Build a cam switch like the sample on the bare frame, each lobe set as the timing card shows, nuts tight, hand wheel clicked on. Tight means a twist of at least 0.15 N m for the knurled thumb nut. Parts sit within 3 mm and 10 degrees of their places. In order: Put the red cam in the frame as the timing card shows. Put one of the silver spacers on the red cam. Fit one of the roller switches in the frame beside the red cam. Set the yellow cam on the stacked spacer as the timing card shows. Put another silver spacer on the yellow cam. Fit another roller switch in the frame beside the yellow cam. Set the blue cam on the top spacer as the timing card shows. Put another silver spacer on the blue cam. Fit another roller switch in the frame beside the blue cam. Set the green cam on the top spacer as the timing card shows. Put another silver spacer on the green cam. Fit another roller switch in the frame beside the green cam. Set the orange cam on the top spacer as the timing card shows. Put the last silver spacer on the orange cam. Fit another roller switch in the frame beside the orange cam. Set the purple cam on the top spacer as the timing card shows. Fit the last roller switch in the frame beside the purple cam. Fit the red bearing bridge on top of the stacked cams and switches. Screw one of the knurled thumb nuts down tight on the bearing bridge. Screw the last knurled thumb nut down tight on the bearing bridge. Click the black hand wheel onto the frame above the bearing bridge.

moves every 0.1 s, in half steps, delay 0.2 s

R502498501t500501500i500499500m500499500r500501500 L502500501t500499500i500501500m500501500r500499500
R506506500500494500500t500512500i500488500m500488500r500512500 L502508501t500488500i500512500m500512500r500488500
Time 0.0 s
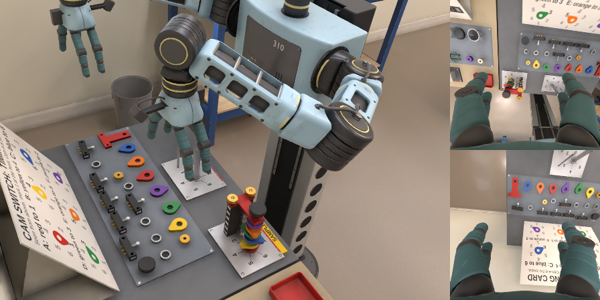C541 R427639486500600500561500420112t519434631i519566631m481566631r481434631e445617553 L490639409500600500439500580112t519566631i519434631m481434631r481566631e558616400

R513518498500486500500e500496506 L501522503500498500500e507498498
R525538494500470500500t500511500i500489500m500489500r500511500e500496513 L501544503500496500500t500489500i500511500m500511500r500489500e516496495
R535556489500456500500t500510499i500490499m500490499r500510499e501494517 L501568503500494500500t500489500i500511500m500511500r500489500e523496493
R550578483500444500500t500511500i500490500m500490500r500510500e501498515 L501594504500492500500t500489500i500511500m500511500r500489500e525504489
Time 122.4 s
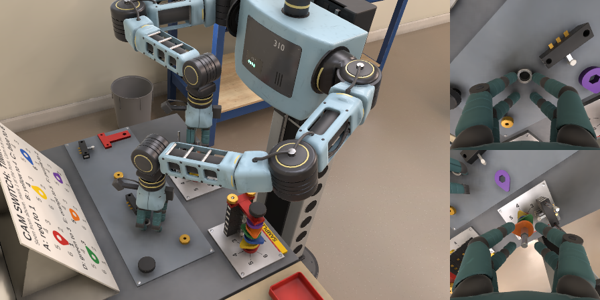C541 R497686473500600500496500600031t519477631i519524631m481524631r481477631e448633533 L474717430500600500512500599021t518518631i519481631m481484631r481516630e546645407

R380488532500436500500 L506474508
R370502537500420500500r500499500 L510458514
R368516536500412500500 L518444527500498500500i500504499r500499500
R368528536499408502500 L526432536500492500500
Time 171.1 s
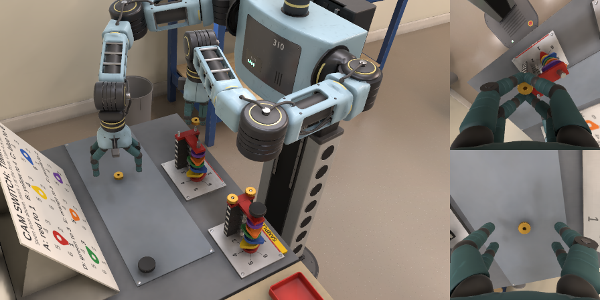C541 R446708468500600500403500476092t519445631i519554632m481554631r481446631e446641544 L496682489500600501494501400000t519504630i519493631m481496631r481506630e530633420

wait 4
R504506501t500513501i500490500m500489500r500511500 L503502499
R504512501t500513501 L503506499
R504518499t500512500i500490500m500489500r500510500 L503510499
R504522499t500510499i500490499m500489499r500510499 L502510501
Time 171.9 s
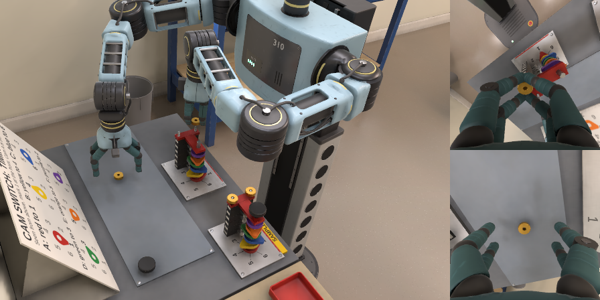C541 R446709468500600500403500476083t519451632i519550632m481550631r481450632e446641544 L496682489500600501494501400000t519504630i519493631m481496631r481506630e530633420

R504524499499500502500t500510500i500490500m500489500r500511500 L502510501
R504524501t500512500i500489500m500488500r500511500 L504508501
R502524501t500512500i500488500m500488500r500512500 L504508499
R502520501t500512500i500488500m500488500r500512500 L504510499
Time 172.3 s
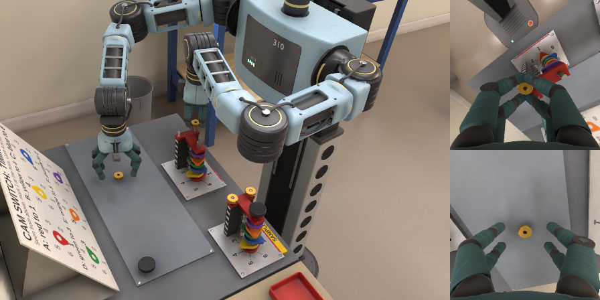C541 R447713468500600500403500476054t519467631i519537631m481536631r481464631e447643543 L496684489500600501494501400000t519504630i519493631m481496631r481506630e530634420

R502514501t500512500i500488500m500488500r500512500 L503510499
Rt500506500i500487500m500488500r500513500 L502508501498500499500
Rt500505500i500494500m500495500r500506500 L502506501
Ri500494500m500495500r500506500 L504506501
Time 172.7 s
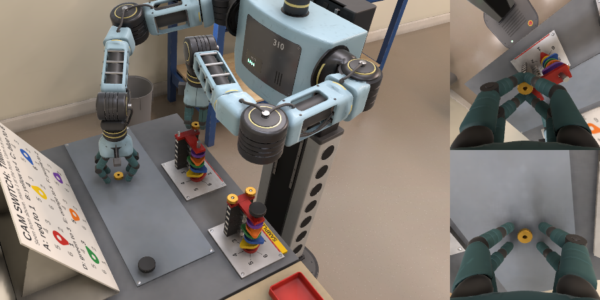C541 R447716468500600500403500477027t519480631i519524632m481522631r481477631e447644543 L496685488500600500494501400000t519504630i519493631m481496631r481506630e530634420

Rt500504499i500496499m500496499r500504499
Rt500507498i500490497m500490497r500510497 Lt500490495i500516492m500516491r500484492
Rt500501500i500498500m500499500r500501500 L503500499m500517491
Rt500498500
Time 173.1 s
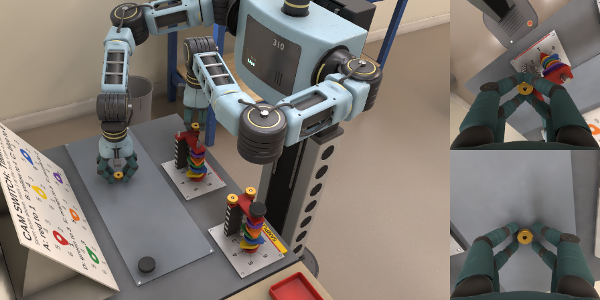C541 R447716468500600500403500477016t519485631i519517631m481516631r481484631e447644543 L496686489500600500494500400000t519504630i519493631m481496631r481506630e530635420

Lr500484492
hold
Ri500501500 L502500501499526502500m500517491
L502500501499570502500
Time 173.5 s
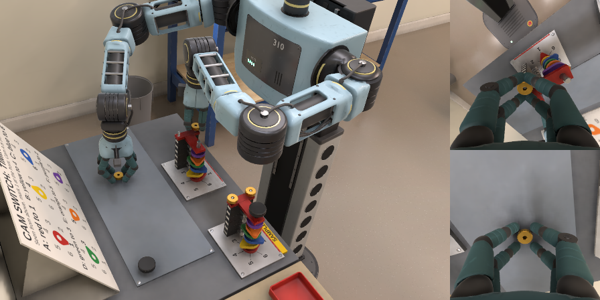C541 R447716468500600500403500477017t519483631i519516631m481517631r481484631e447644543 L496686489500600500493500400000t519504630i519493631m481496631r481507630e530635420

L504500501500612500500
L504500501500638500500t500489495i500517491m500518490r500483491
L502500501500648500500t500487493i500520489m500520488r500481489
L502498501500650500500t500486493i500522488m500522487r500479488
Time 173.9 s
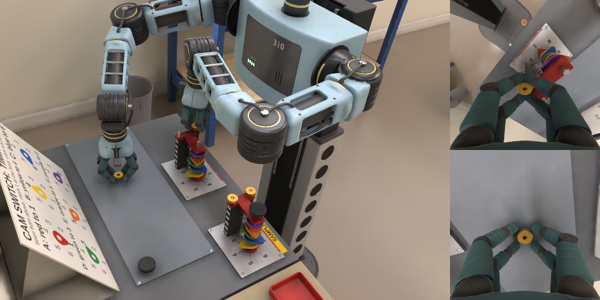C541 R447716468500600500403500477018t519483631i519517631m481517631r481483631e447644543 L496686489500600500445500416000t519504630i519493631m481496631r481507631e530634421

L504498501500650500500t500485492i500523487m500523486r500478487
L504498501500650500500
L504500501500650500500
L504500501499650502500
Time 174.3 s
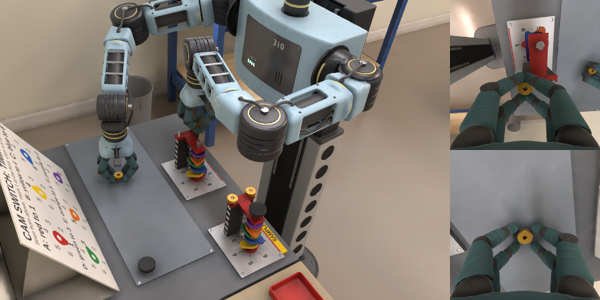C541 R447716468500600500403500477018t519483631i519517631m481517631r481483631e447644543 L496686489500600500403500477000t519503630i519493631m481496631r481507630e530633421

L504500501501650503500
L504498501502650501500
L504498501500650500500
L504498499500650500500
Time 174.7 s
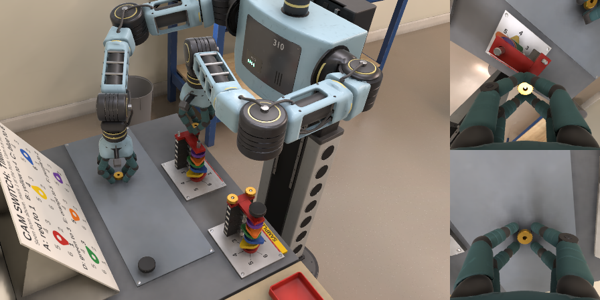C541 R447716468500600500403500477018t519483631i519517631m481517631r481483631e447644543 L496686489500600500426500567000t519503630i519493631m481496631r481507630e530632420

L504500499500652500500
L504500499500652500500
L504500499500650500500
L504498499500650500500
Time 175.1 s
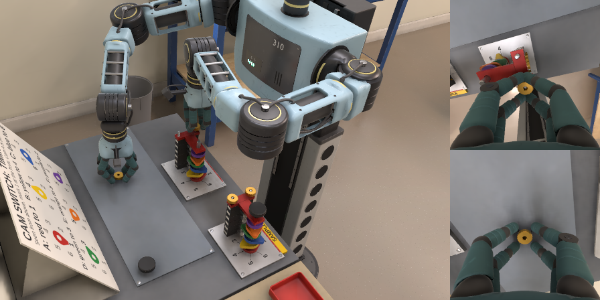C541 R447716468500600500403500477018t519483631i519517631m481517631r481483631e447644543 L496686488500600500503500600000t519503630i519493631m481496631r481507630e530631420

L504498499500650500500
L503498497500650500500
L503500497500650500500
L503500499500650500500
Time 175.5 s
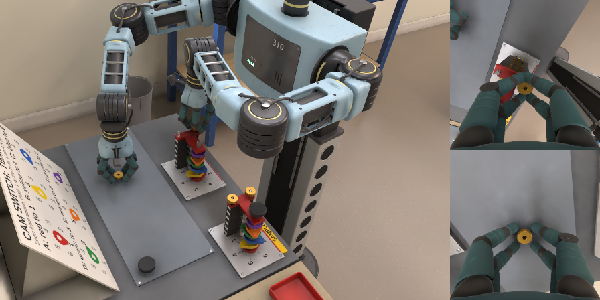C541 R447716468500600500403500477018t519483631i519517631m481517631r481483631e447644543 L496686488500600499571501571000t519503630i519493631m481496631r481507630e530630420

L503498499500652500500
L501498498500652500500
L501498498500650500500
L501498498500650500500
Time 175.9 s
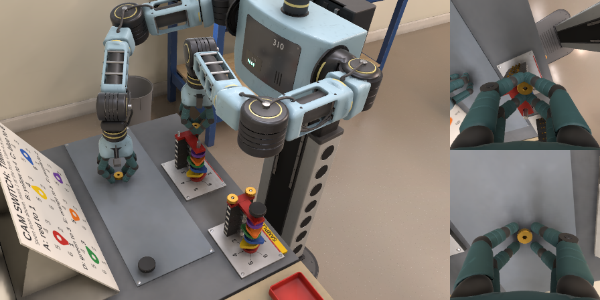C541 R447716468500600500403500477018t519483631i519517631m481517631r481483631e447644543 L496686488500600500598500481000t519503630i519493631m481496631r481507630e530630420

L501500498500624500500
L501500498500578500500
hold
L501498498500512500500
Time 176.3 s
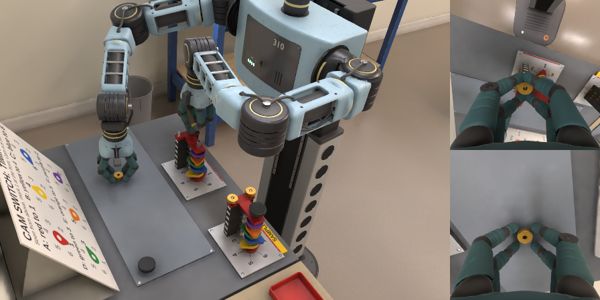C541 R447716469500600500403500477018t519483631i519517631m481517631r481483631e447644543 L496686489500600500561500421000t519503630i519493631m481496631r481507630e530630420

hold
hold
hold
L504498499500492500500m500522486
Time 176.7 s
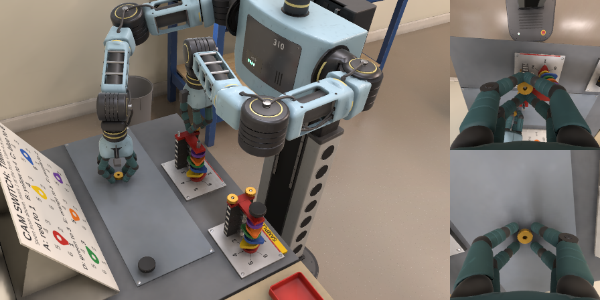C541 R447716468500600500403500477018t519483631i519517631m481517631r481483631e447644543 L496686489500600500557500418000t519503630i519493631m481496631r481507630e530630420

L504498501500478500500t499491495i500517491m500516491r500484492
L504498501500436500500t499500499i500505497m500503497r500495497
L504498501500396500500t499507501i500497500m500494500r500503500
L504500499500366500500i500496500m500494500r500504500
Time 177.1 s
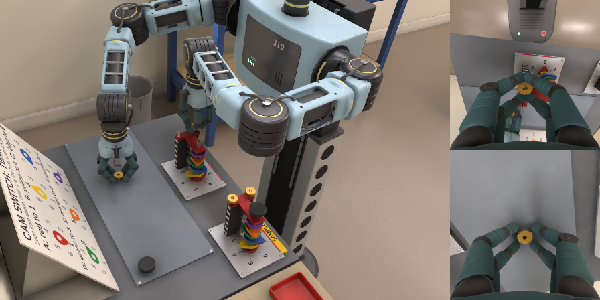C541 R447716468500600500403500477018t519483631i519517631m481517631r481483631e447644543 L496686489500600500572500431000t519505630i519493631m481495631r481507630e530630420

L504500499500352500500t500505501r500504501e500508500
Re499498496 L502500501500348500500
L502498501500346500500t500501500e499506502
L502498501500346500500m500499500
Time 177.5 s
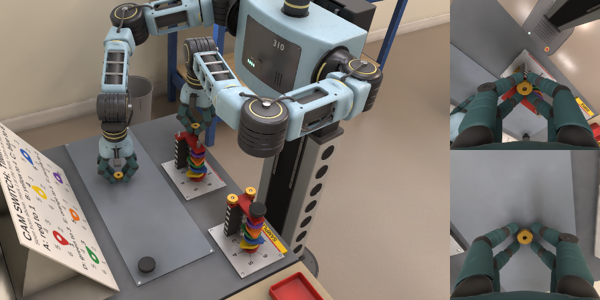C541 R447716468500600500403500477018t519483631i519517631m481517631r481483631e447644543 L496686489500600500600500496005t518511631i519490631m481490631r481510631e530630420

L504500499500348500500
L504500499498348499500
L504498499498348499500
L502498501500346500500
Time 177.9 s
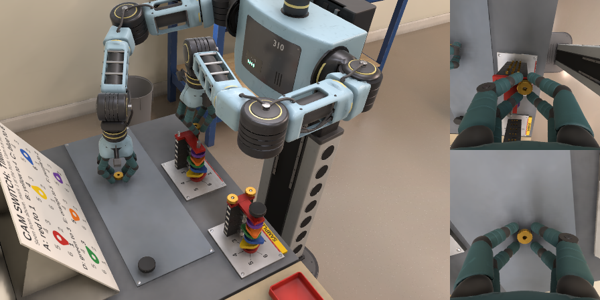C541 R447716468500600500403500477018t519483631i519517631m481517631r481483631e447644543 L496686489500600500567500574006t518511631i519489631m481489631r481511631e530631420

L502498501499346502500
L502500501499346502500
L502500501500346500500
L504500501500348500500
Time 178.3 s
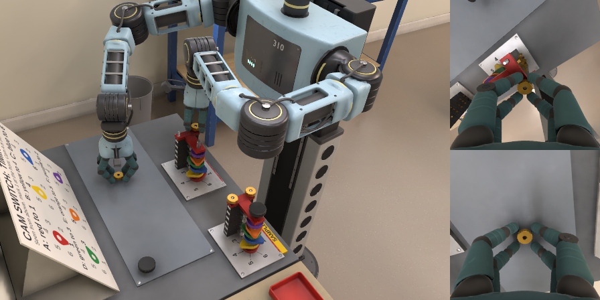C541 R447716468500600500403500477018t519483631i519517631m481517631r481483631e447644543 L496686489500600500474500597006t518511631i519489631m481489631r481511631e530631420

L504498501500348500500e499510502
L504498499500348500500
L503498499500346500500
L502498501500346500500
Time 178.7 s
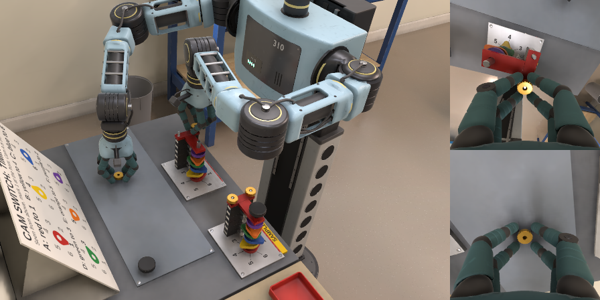C541 R447716468500600500403500477018t519483631i519517631m481517631r481483631e447644543 L496686489500600500409500542006t518511631i519489631m481489631r481511631e530632420

L502498501500346500500
L502500501500346500500
L502500501500348500500
L502500501500348500500
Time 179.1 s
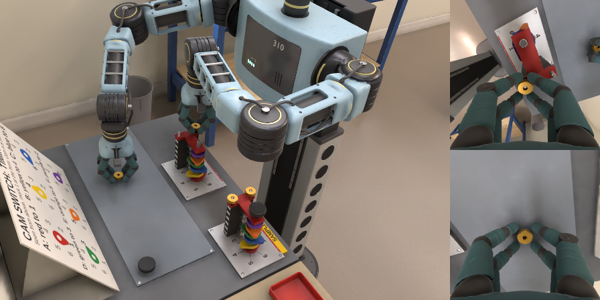C541 R447716468500600500403500477018t519483631i519517631m481517631r481483631e447644543 L496686489500600500406500466006t518511631i519489631m481489631r481511631e530633420

L502498501501348498500
L503498499501346498500
L504498499500354500500
L503500499500396500500
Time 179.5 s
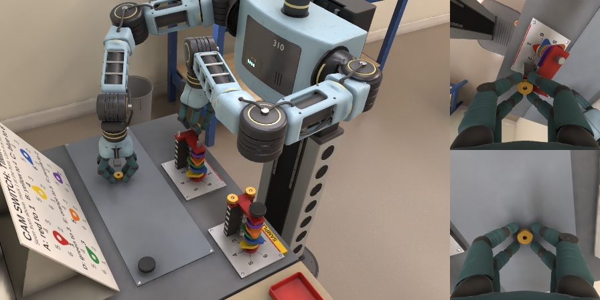C541 R447716468500600500403500477018t519483631i519517631m481517631r481483631e447644543 L496686489500600500466500406006t518511631i519489631m481489631r481511631e530634420

L502500501500442500500
hold
hold
hold
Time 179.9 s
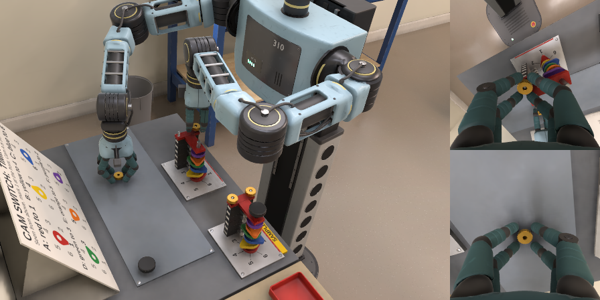C541 R447716468500600500403500477018t519483631i519517631m481517631r481483631e447644543 L496686489500600500511500401006t518511631i519489631m481489631r481511631e530634421

hold
L498498499500508500500t500495500i500505500m500505500r500495500
L494498500500522500500
L495500503500562500500t500495500r500495500
L499500504499604502500t500498499i500502499m500501499r500498499
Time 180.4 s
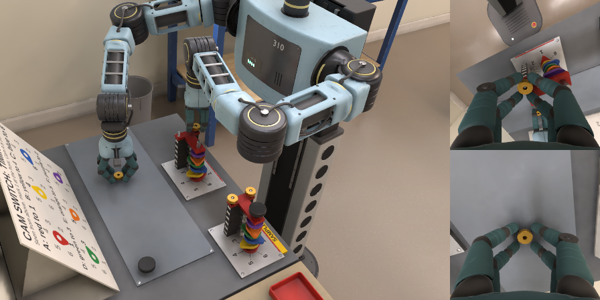C541 R447716468500600500403500477018t519483631i519517631m481517631r481483631e447644543 L496686489500600500509500400002t518509631i519491631m481491631r481509631e530634421

L501500504499634502500t500491495i500514493m500513494r500487493
L501500504500648500500t500484490i500526484m500524485r500476484
L503500505500652500500t499478487i500533477m500532478r500468478
L503498505502654501500i500530479
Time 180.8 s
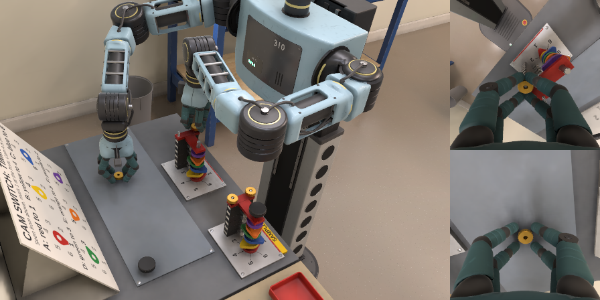C541 R447716468500600500403500477018t519483631i519517631m481517631r481483631e447644543 L496686489500600499454500411000t519504630i519494630m481494630r481505630e529633421

L503498503502656501500t499482489
L503498503500656500500
L503498503499656502500
L505498504499654502500
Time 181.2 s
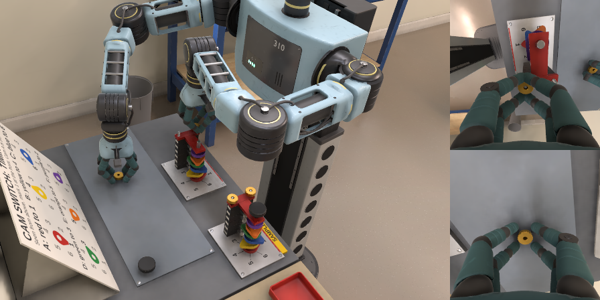C541 R447716468500600500403500476018t519483631i519517631m481517631r481483631e447644543 L496686489500600500402500478000t519503629i519494630m481495630r481504630e529632421

L506498502500654500500
L506498502500654500500
L506498502500656500500
L506498502502656501500
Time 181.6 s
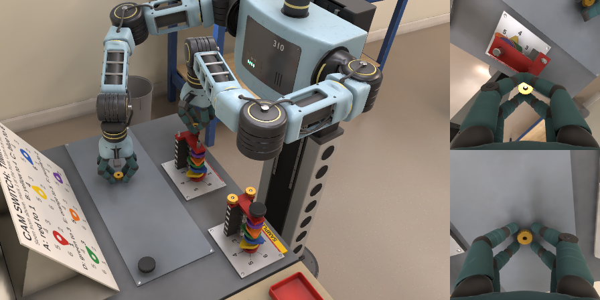C541 R447716468500600500403500477018t519483631i519517631m481517631r481483631e447644543 L497686489500600499421501561000t519502628i519494631m481495630r481504630e530631421

L506500500502656501500
L506500500500656500500
L505500497500656500500i500533477
L505500497500656500500
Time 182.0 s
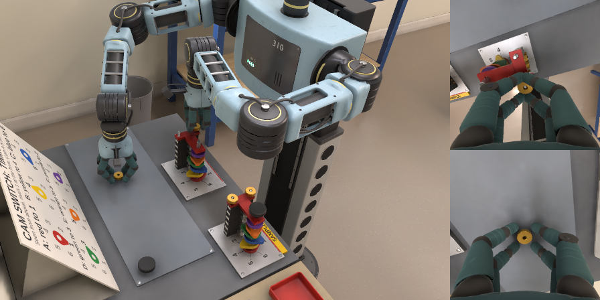C541 R447716468500600500403500477018t519483631i519517631m481517631r481483631e447643543 L496686489500600500497500600000t519502628i519493631m481495630r481504630e530631420

L503500497500654500500
L503500497500654500500
L503500497500654500500
L503500497500656500500
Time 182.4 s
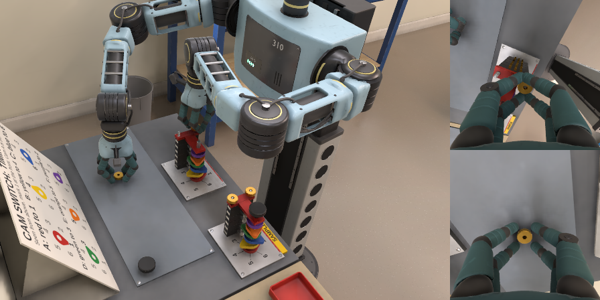C541 R447716469500600500403500477018t519483631i519517631m481517631r481483631e447644543 L496686488500600500582500557000t519502628i519493631m481495630r481504630e530630420

L501500496500656500500
L501500498500654500500
L501500498500654500500
L501500498500646500500
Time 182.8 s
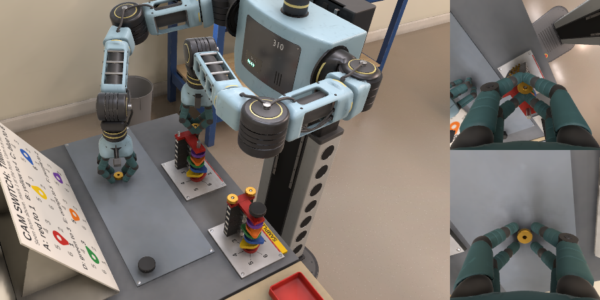C541 R447716469500600500403500477018t519483631i519517631m481517631r481483631e447644543 L496686488500600500596500472000t519502628i519493631m481495630r481504630e530630420

L501500498500606500500
L501500498498560499500
hold
hold
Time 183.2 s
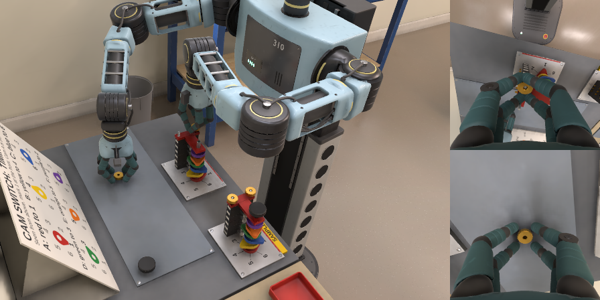C541 R447716468500600500403500477018t519483631i519517631m481517631r481483631e447644543 L496686489500600500561500421000t519502628i519493631m481495630r481504630e530630420

L501498498499502502500
hold
hold
L503500499500492500500t499485492i500530480m500528482r500473482
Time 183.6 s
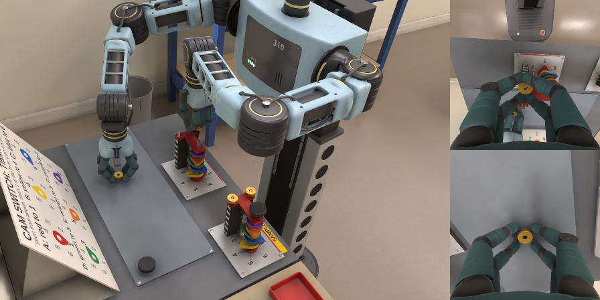C541 R447716468500600500403500477018t519483631i519517631m481517631r481483631e447644543 L496686489500600500556500417000t519502628i519493631m481495630r481504630e530630420

L504500499500478500500t499494497i500518489m500516491r500485491
L504500499500438500500t499505501i500502497m500500499r500501499
L504500499500396500500t499509503i500496500m500494501r500507501
L504500499500366500500m500495501r500506501
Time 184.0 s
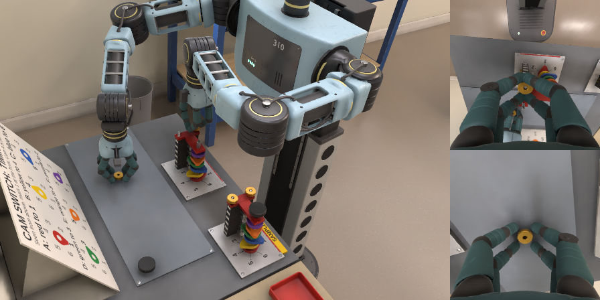C541 R447716468500600500403500477018t519483631i519517631m481517631r481483631e447644543 L496686489500600500562500422000t519502629i519492631m481494630r481505630e530630420

L504498499500352500500
L504498501499348502500
L502498501499346502500
L502500501500346500500
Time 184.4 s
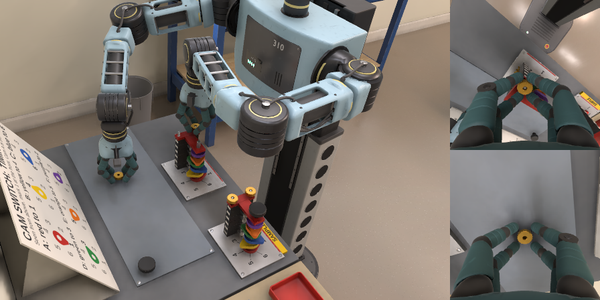C541 R447716468500600500403500477018t519483631i519517631m481517631r481483631e447644543 L496686489500600500599499485005t518511631i519489631m481490631r481511631e530630420

L502500501500346500500e500508500
L503500499500346500500
L504498499500348500500
L504498499499348502500
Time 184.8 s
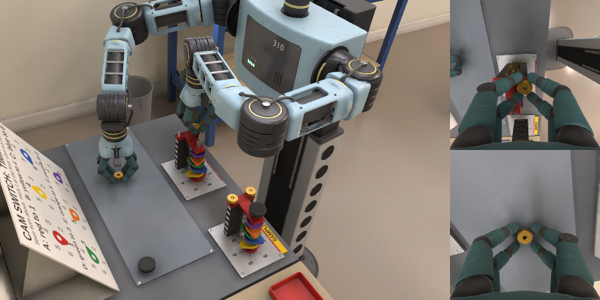C541 R447716468500600500403500477018t519483631i519517631m481517631r481483631e447644543 L496686489500600500567500575006t518511632i519489631m481489631r481511631e530631420

L504498501499348502500
L502500501500346500500
L502500501500346500500
L502500501500346500500e499508502
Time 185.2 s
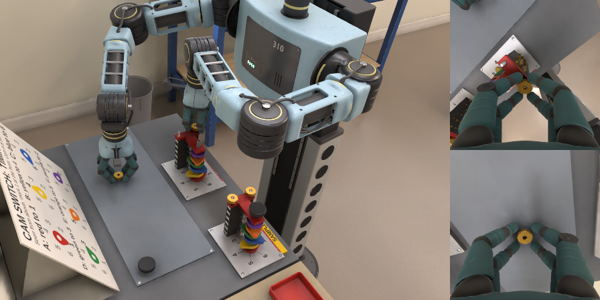C541 R447716468500600500403500477018t519483631i519517631m481517631r481483631e447644543 L496686489500600500496500600006t518511632i519489631m481489631r481511631e530631420

L502500501500346500500
L502500501500346500500
L504500501500348500500
L504498499500348500500
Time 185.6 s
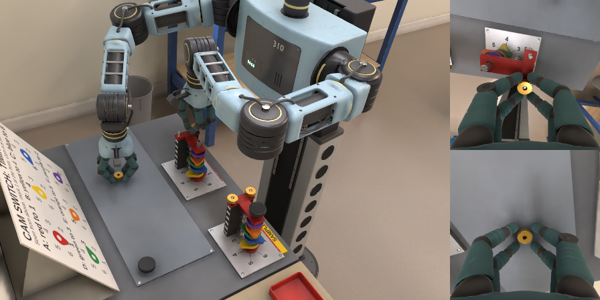C541 R447716468500600500403500477018t519483631i519517631m481517631r481483631e447644543 L496686489500600500420500560006t518511632i519489631m481489631r481511631e530632420

L502498501500348500500
L502498501500346500500
L502500501500346500500
L503500499500346500500
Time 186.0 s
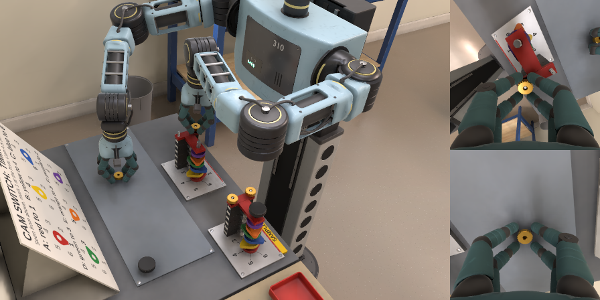C541 R447716468500600500403500477018t519483631i519517631m481517631r481483631e447644543 L496686489500600500403500477006t518511632i519489631m481489631r481511631e530633420

L503500499500346500500
L503498499500346500500
L502498501500356500500
L504500501500396500500
